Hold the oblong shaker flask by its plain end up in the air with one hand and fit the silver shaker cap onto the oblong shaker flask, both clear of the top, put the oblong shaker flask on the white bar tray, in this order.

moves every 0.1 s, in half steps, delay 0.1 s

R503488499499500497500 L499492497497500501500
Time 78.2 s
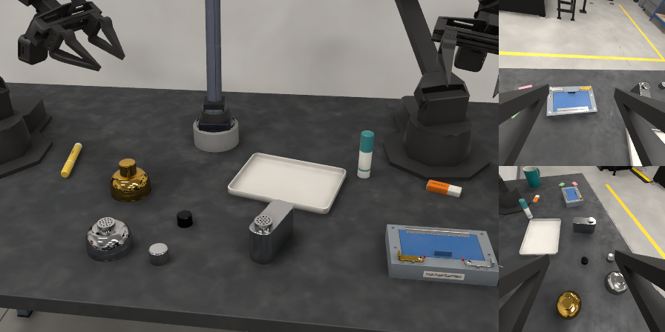C530 R440584469571561466464490407066 L579591449467561428406482528066

R504492495495494503500 L492494498499506491500
R509498486490486512500 L481496500501516477500
R517510472482476524500 L461500503502532459500
R524518455477470535500 L443502501501546442500
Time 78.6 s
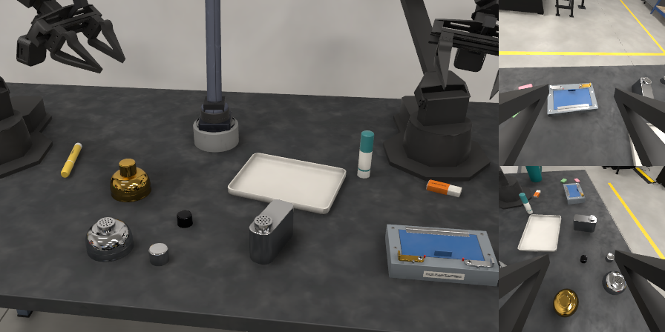C530 R440585469570564467469486406066 L578592450468565431406487532066

R531526447472464542500 L431504500498556430500
R536532444471460546484 L425506498494562425500
R537534442469458547500 L426506496489566426500
R535534440469458547500 L425508498489568427500
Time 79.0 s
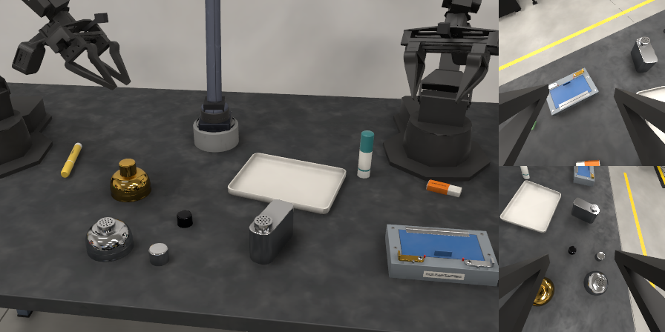C530 R446593460557577471499466406057 L566596451475578442425522562066

R535536440469458547500 L423510497488568431500
R537536442469458547500 L423512499487570433500
R537540447469458547500 L421514497487570435500
R537540449469458547500 L421514497483572438500
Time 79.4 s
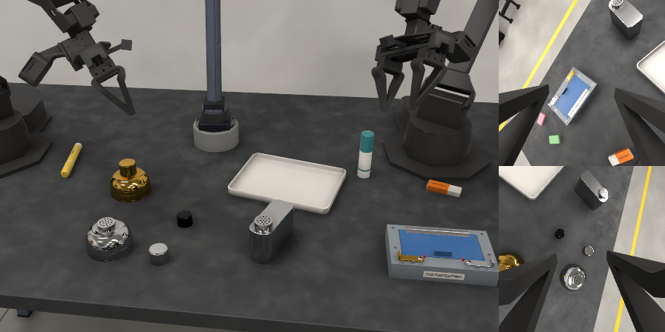C530 R450601451542586470532456416050 L554600451485583447467547582066

R534544450469456547500 L421514497483572440500
R532546451467456546500 L420516496482574442500
R529548453467456546500 L420518496482574444500
R529548454467458546500 L420520496481576446500
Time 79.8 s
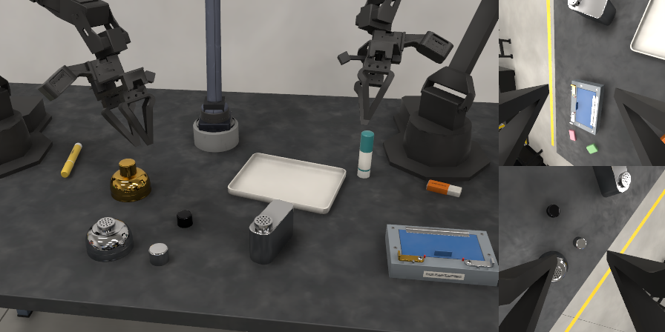C530 R454610445527590465559456433050 L544604451490583446513555582066

R528548458466456548500 L418522496478576449500
R524550461466456548500 L417522497477578451500
R523552465466456548500 L419526498477578453500
R522554469467456546500 L421532499476580455500
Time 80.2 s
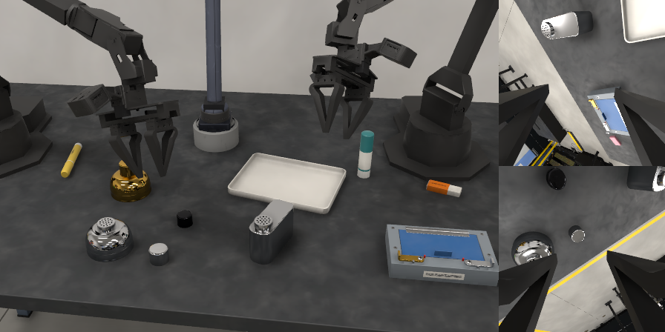C530 R457621439512589455584467457050 L532610452492581442561550561066

R518550474467456546500 L423538497476580457500
R515542479467456546500 L427544498476580457500
R513530485471460541500 L435554499476582457500
R509522490477468535500 L445562502476582457500
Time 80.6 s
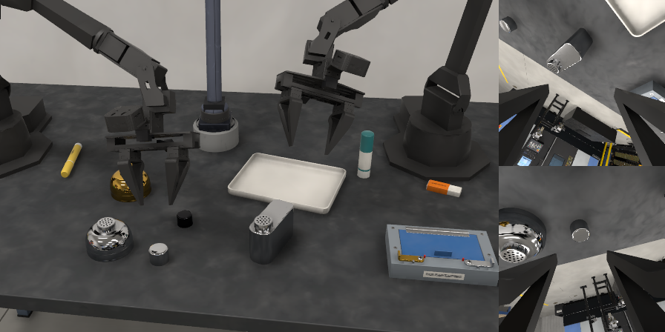C530 R460631435500581441598489485050 L519618451484576437593533515066

R504514495485478522500 L456562499473584458500
R501504496490488514500 L466556500473584460500
L477546499475574465500
L488534498481558473500
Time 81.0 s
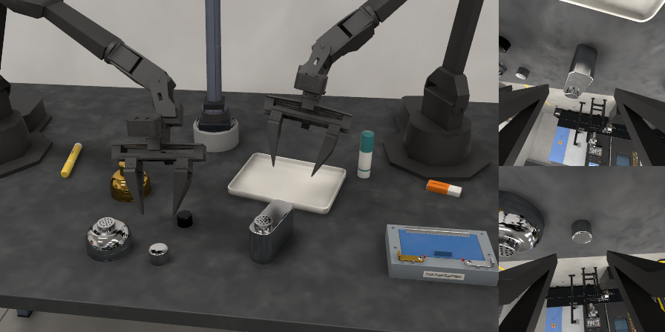C530 R460634435498577436600498494050 L514626452473573437596512473066

L494522498488538484500
hold
L499502497497510497500
L501498498
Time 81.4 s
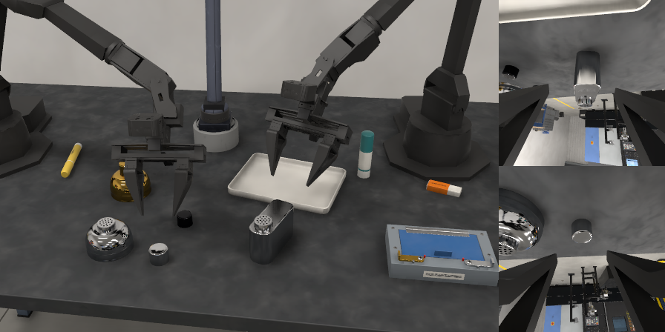C530 R460634434498576436600499495050 L513630452467572439588501453066

L501498498
L501498498498500499500
R501500496 L497504489497500501500
R503512490 L491512474497498503500
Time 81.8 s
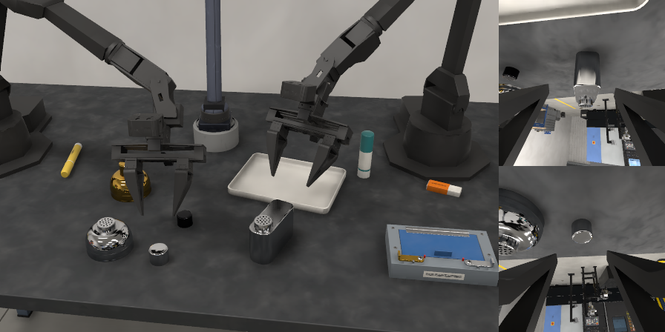C530 R460634434498576436600499495050 L513631451467571438588500453066

R501526482 L486528458496498505500
R503538471496498499500 L480544442496498505500
R501542463 L474550435494498505500
R502542459494496500500 L469552436492500504500
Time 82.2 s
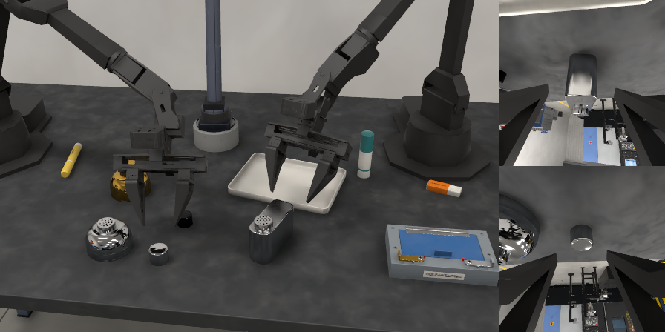C530 R460639432498576435600499496050 L512637446467571437589501455066

R504534461 L468546446
R507522464494496498500 L468538455
R509510469 L469526465
R512502474 L473514471495502503500
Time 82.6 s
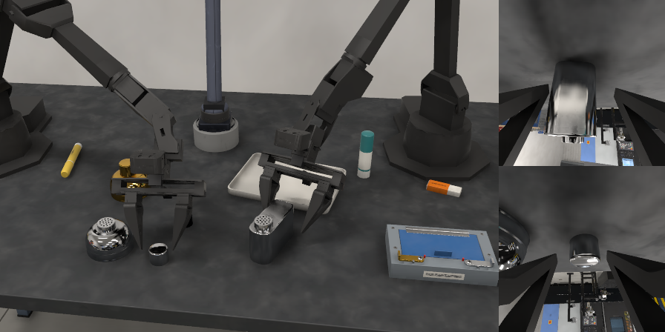C530 R460647428497575434600501497050 L509646438467569436589501455066

L479504479
R510490486 L485496487497500503500
hold
hold
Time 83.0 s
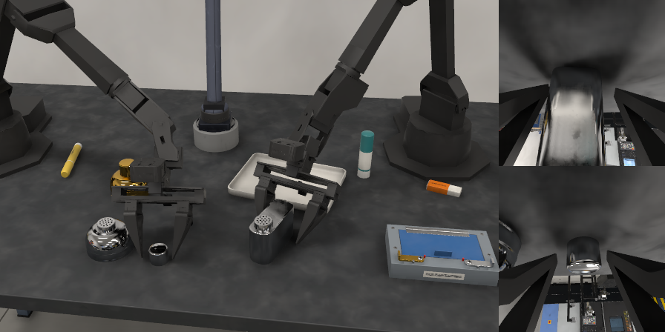C530 R460649426498575434600501498050 L507648436467569436589501455066

R509482492495500494492 L492488491497500503492
R509476497
R508470502495498494500
R507470504
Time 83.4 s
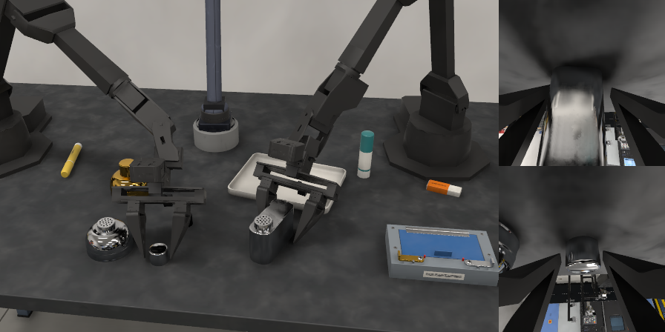C530 R460649426498575434600500497042 L506648436467569436589500455058

hold
R508466500
R509464499495498494460 L494488492497498503460
R509464499495498494460 L494488492497498503460
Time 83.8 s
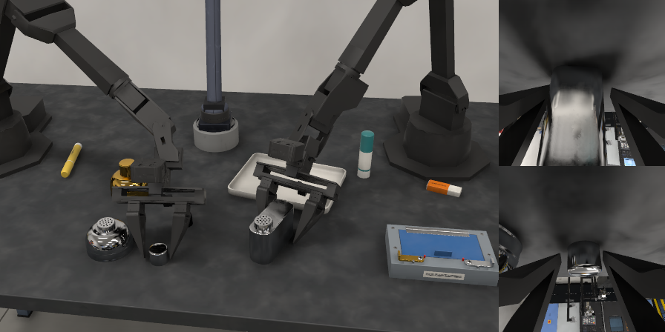C530 R460649427498575434600501498039 L506648436467569436589501455058

R509464499495498494461 L494488492497500503460
L494490494499500502460
L494490494499500502460
hold
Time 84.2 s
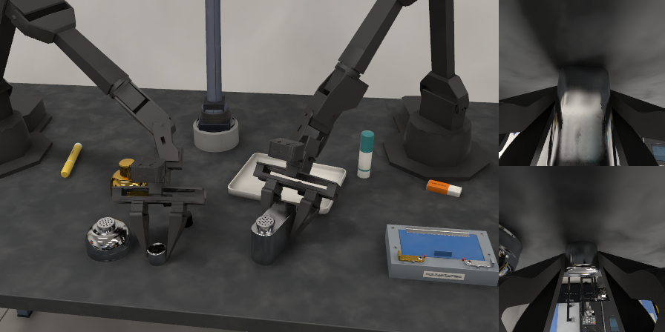C530 R460649427498575434600501498031 L506648436467569435589500455040

R508462496 L492484493
R509448492494500492500 L489462495496498505500
R508432488 L485432495494496506500
R505418489496492492500 L468396501493494508500
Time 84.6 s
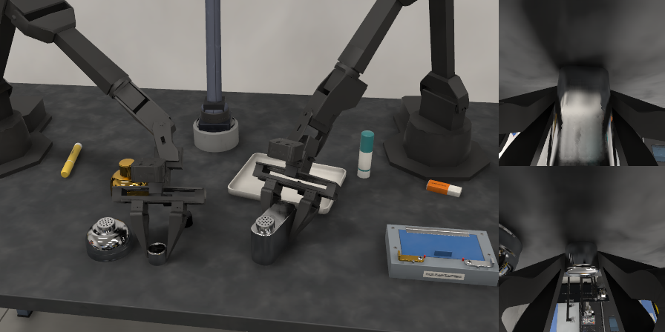C530 R460649427498575434600501498031 L507648436468570436589500455040

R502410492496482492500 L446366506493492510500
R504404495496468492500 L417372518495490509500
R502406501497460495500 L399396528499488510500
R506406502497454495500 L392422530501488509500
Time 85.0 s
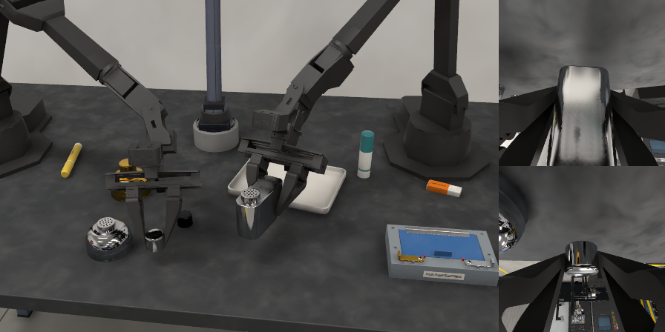C530 R460640427507575435599502513031 L498632438471568433591498459040

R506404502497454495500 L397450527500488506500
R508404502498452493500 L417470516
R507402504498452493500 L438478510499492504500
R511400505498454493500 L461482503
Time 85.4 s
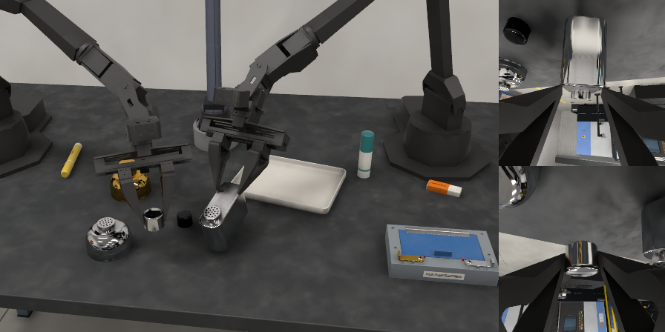C530 R460630427523576440591504540031 L485628442474568432593499463026

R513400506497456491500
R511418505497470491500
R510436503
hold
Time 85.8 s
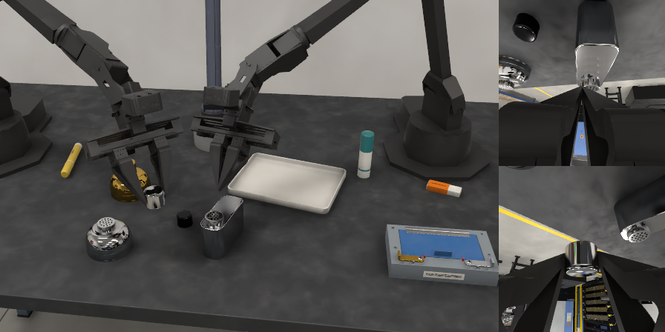C530 R461622428534577445582504557031 L483628442475568432593499464000

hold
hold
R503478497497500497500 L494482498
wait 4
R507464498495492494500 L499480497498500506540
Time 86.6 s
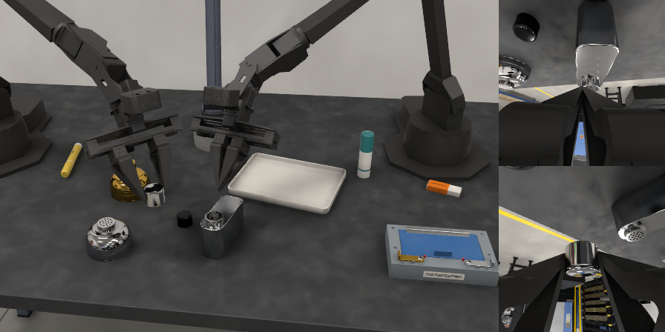C530 R461622429534577446582503557031 L483628442475568432593499464000

R508450500494484492500 L501480496496500505540
R512436502494474492500 L504478493496500507540
R514424502493470489500 L505476491496500507540
R513420504495466490500 L505474489495500509540
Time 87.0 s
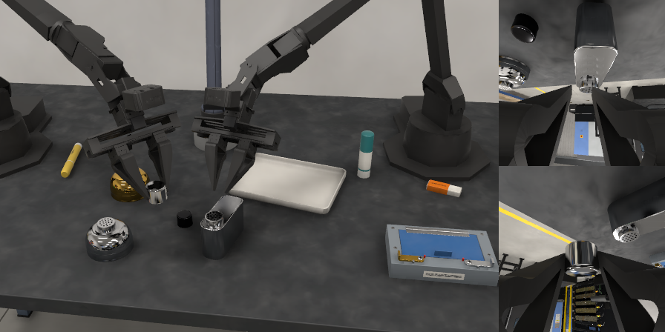C530 R462620430540578451573505568031 L484629442474568431594499465029

R515420507497464491500 L506476487495500509537
R515418507497464491500 L507480490
R514418509499466491500 L505484491496500507500
R515418511497466491500 L502494492496500505500
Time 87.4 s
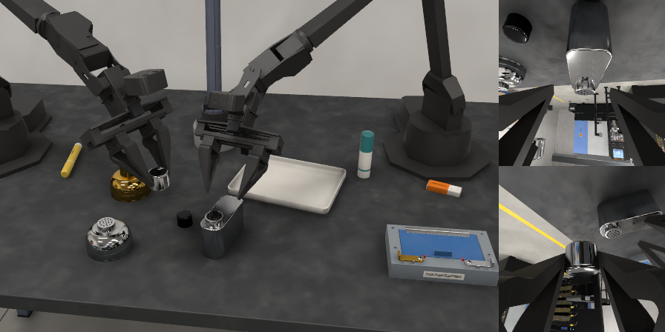C530 R464616431548578460559506581031 L485630441474567431594500465061

R515420511497464491500 L500504494497500503500
R517426512497464491500 L499516496
R517430512499464491500 L501530496
R517438512500464494500 L503542499500500500500
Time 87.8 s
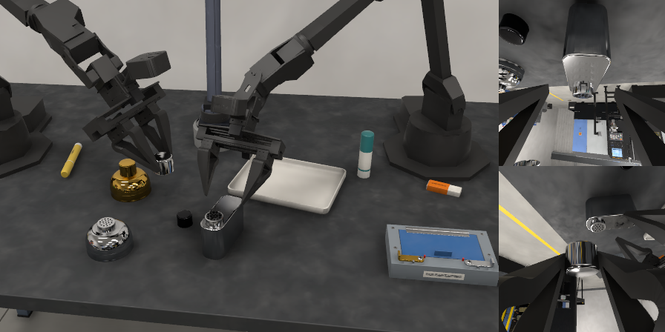C530 R466610434555578471540505591031 L485632440473566430594501465066

R517448514501464496500 L503548499
R519454514501464496500 L501554498
R519460514501464496500 L499556497
R517460512499470496500 L499550497
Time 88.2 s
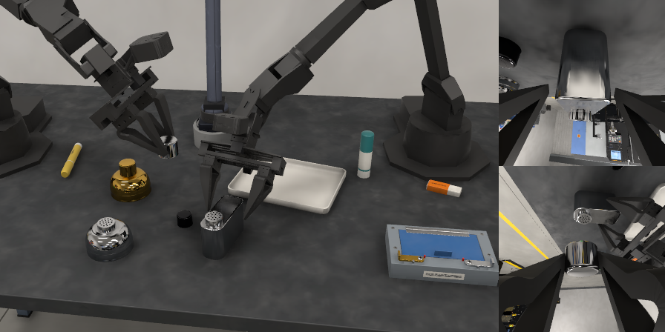C530 R468605437560579486517504598031 L485642440474567430594501466066

R514462509499478496500 L499542497
R510468503499488496500 L499528497
L499518497
hold
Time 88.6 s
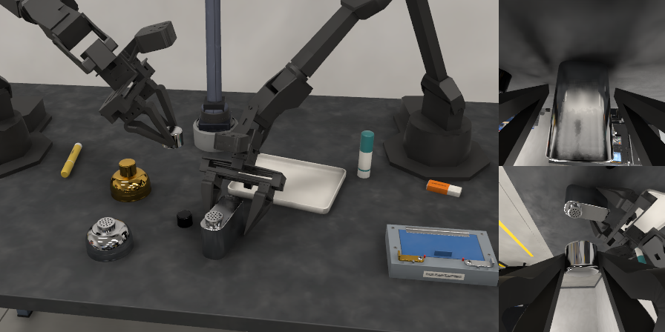C530 R469603439561579492508504600031 L485647440474567430594501466066

hold
hold
hold
L501496496499500502460
L501496496499500502460
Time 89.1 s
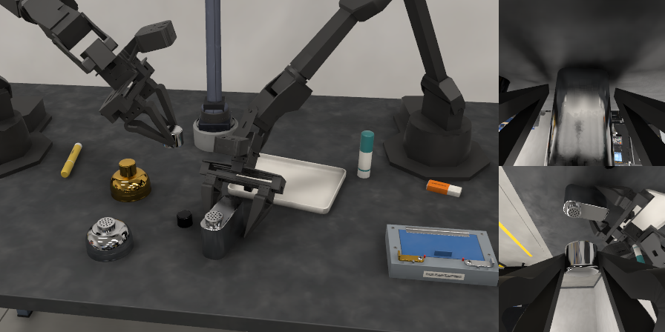C530 R469603439561579493507503600031 L485649440474567430594501465064

L501496496500500500460
L499496497498500499460
L499494497498500499460
L499494497499500502490
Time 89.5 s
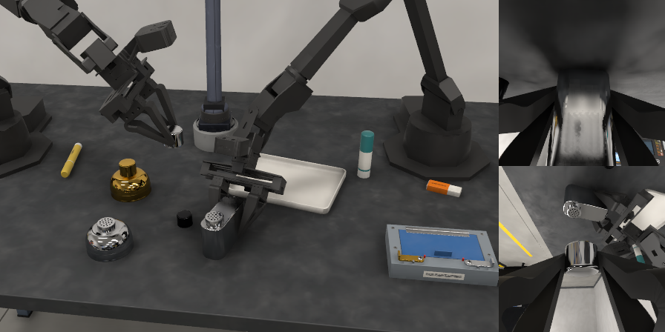C530 R469603439561579493507503600031 L485649440474567430594501465040

L497482497499500502490
L494458494496500505490
R508478496 L492432493496500507500
R514476494497500497500 L488404492
R528474492 L484380491495500511500
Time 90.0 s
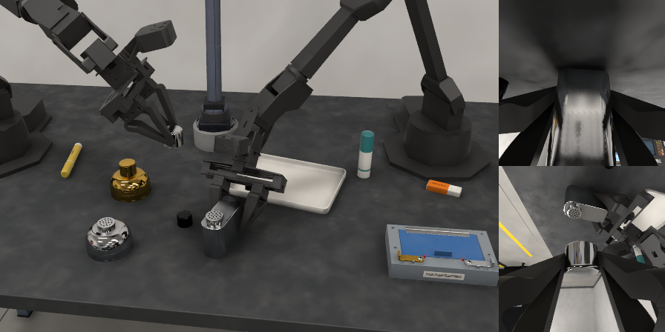C530 R469602439561579493507503600031 L486648440475567430594499465039

R542474492497498497500 L481370492
R553478491 L482376497
R557484492 L482388499
R551494491495498496500 L480404504496500511500
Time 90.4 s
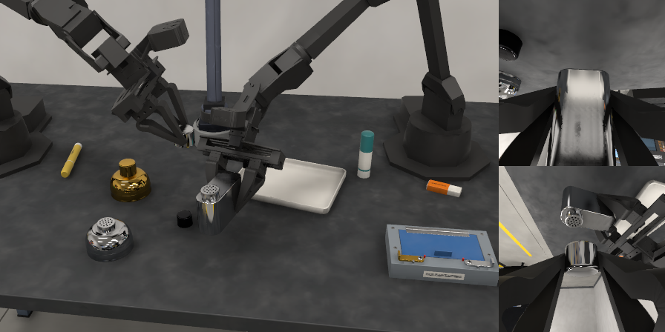C530 R475602437561579493507503600031 L485635440474567430593499464039

R536502490 L479420508
R523506493 L481432509
R513506493
R508500496497500497500
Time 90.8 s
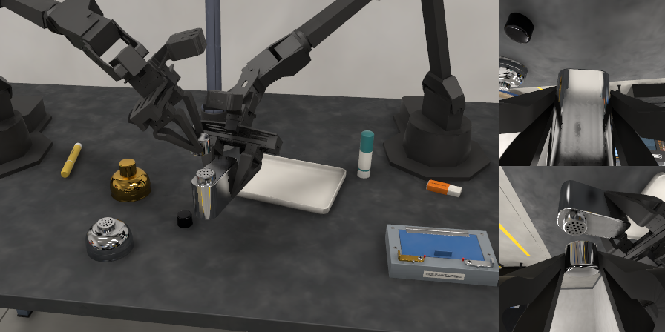C530 R480605436561579493506505600031 L484629441474567430593499464039

hold
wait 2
L488454498
R504496501
R505502497499500496500
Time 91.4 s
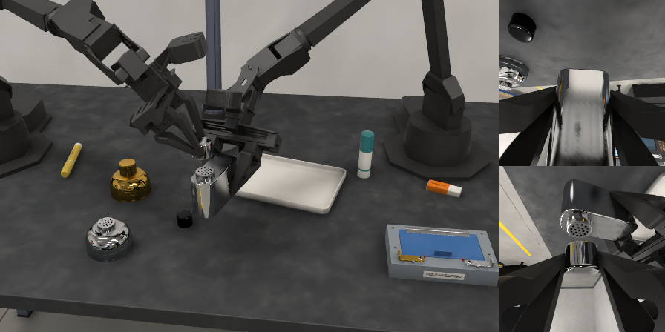C530 R480606436561579492506505600031 L484629441474567430593500465039

R508508496
R508510494
R506510494501502496500
R504508495
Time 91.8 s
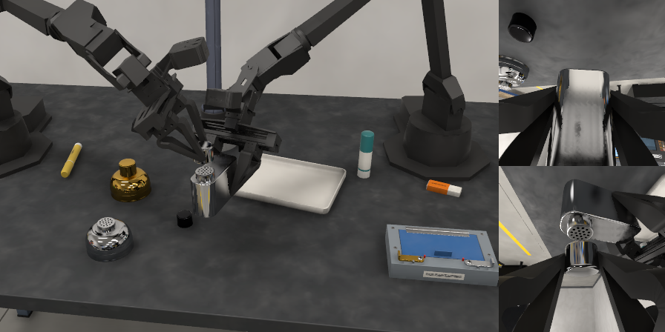C530 R481608435561579493506505600031 L484629442474567430593500464039

R501504496
R501500496
R501496498
hold
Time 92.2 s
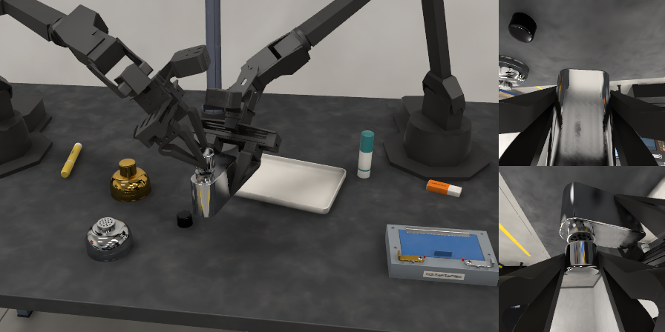C530 R481611435562578493507504600031 L484629441474567430593500464039

R501492498
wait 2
R503494499
R503498499
R502500501
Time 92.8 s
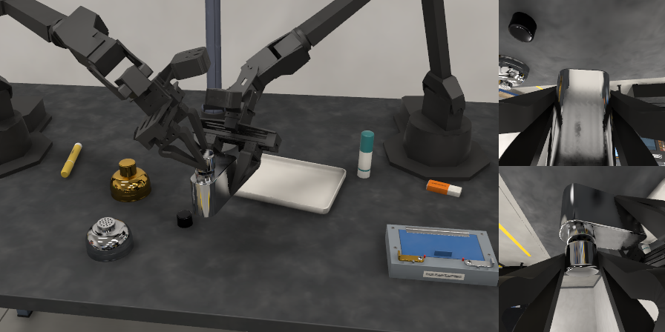C530 R481611435562578493507504600031 L483629441474567430593500464039

R502500501499500497500
R502500501 L489454496495502511500
R502500501
R502500501 L486452498
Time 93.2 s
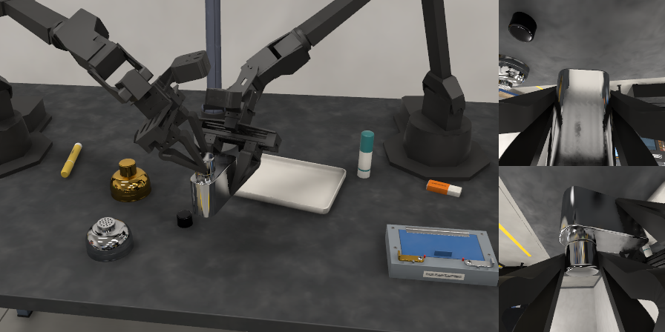C530 R481612435562578493507504600031 L483629441474567430593500464039

R501502503
L488452498
hold
hold
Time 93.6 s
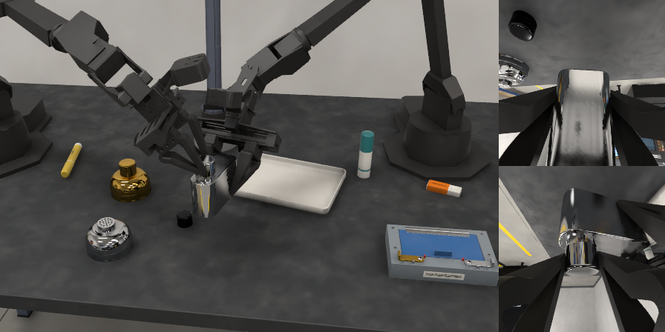C530 R481614435562578492507504600031 L483629441474566430594500465040

hold
R509502518504496499500 L491446489493500510500
R517510533508494500500 L497440476492498512500
R526518550512490502500 L501434463491494514500
R536528568514488502500 L508426448489490515500
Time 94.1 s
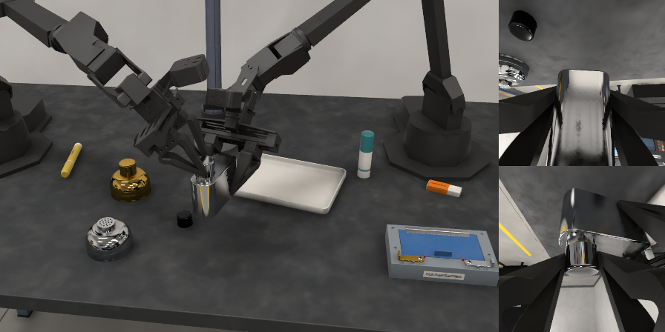C530 R481614435562578493507503600031 L483629441474566430594500465039

R545534585513484504500 L514420435488486517500
R555538601513482504500 L519416424488484519500
R557538608513480504500 L520414420488482519500
R558532610 L521412419
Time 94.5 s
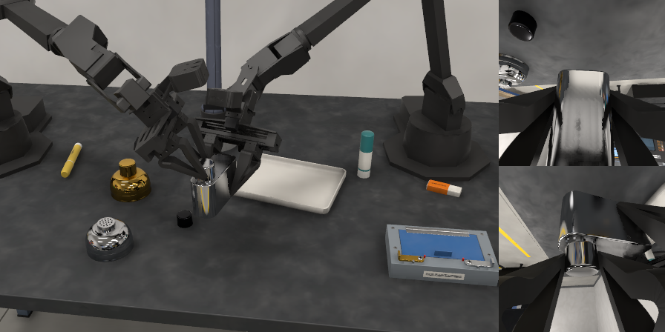C530 R481616435563578495507501600031 L483629441474567430594501465040

hold
R558532612
hold
L518412422485484521500
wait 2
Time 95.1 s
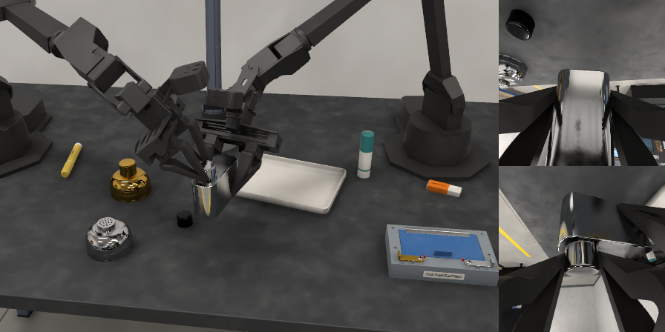C530 R481616434563577495507501600031 L484629441474567430594501466039

R544526587510484503500 L510422440488490517500
R532518560506490502500 L505434458490494514500
R520510538504494499500 L497442476491500510500
R508500515501498498500 L490450493493504508500
R502482501497500495500 L486456504494506506500
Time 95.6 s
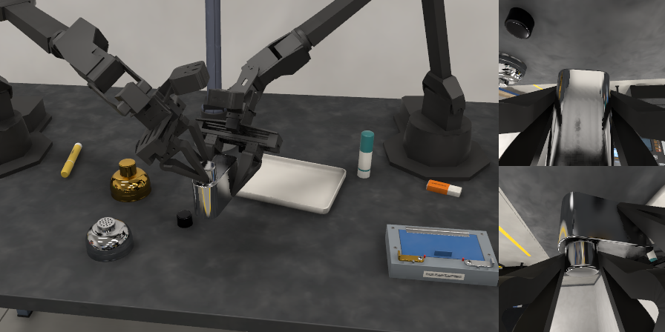C530 R482616434564577494508501600031 L484629441474567430594501467039

R499466491494500494500 L482460511496508507500
R499462489492502493500 L481462513
R497460489
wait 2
R506468502495498494500 L484454504493506508500
R511474512497498495517 L489448495493504510500
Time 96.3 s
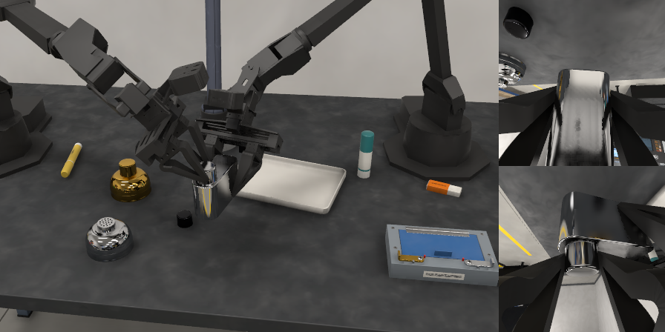C530 R482616434564577494508501600031 L484629440474567430594501466039

R512476514497496495500 L490446493
L492448493493502510500
hold
R510474514497498495512
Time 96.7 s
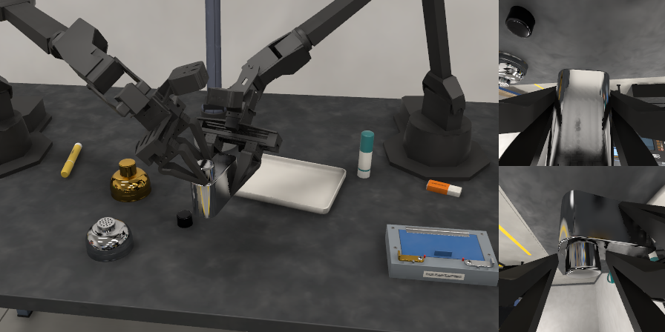C530 R482615434564576494508501600048 L484628441473566430594501465039

R496460505495498494500 L492456498495502509500
R480440502494500494500 L491460501496502507500
R461416505 L491460503
R444392504
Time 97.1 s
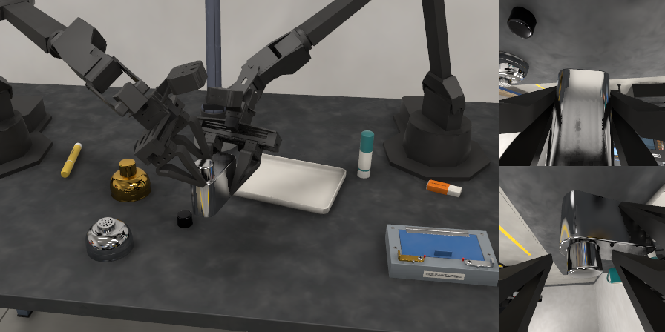C530 R480614435564576494508501600060 L483628441473566430594501465039

R441388501
R451402502
R468428503
R484448505
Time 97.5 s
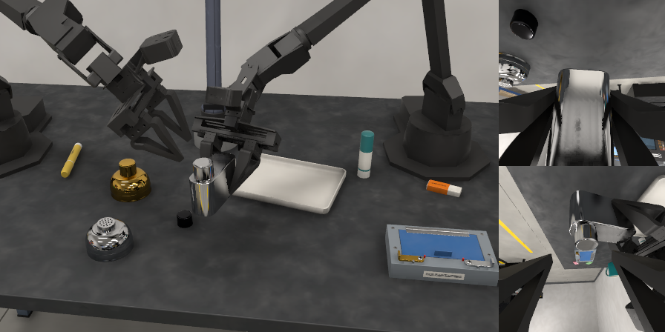C530 R473603434565576493508502600060 L483628441473566430593500465039

hold
hold
L498458499495510509500
L506456502495520509500
L514458510496532507500
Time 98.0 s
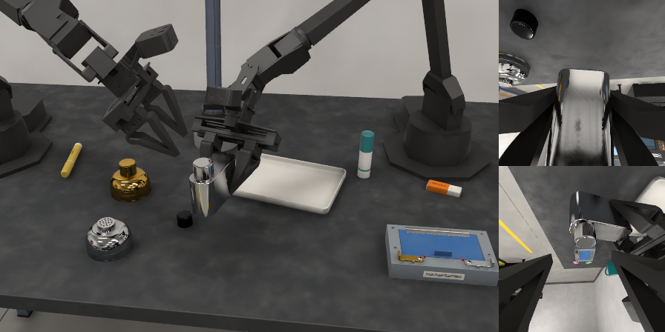C530 R472602434565576494508502600060 L483628442471566430593501463039

L521462515496540507500
L523468522494546506500
L523472526493550508500
L521474527491550508500
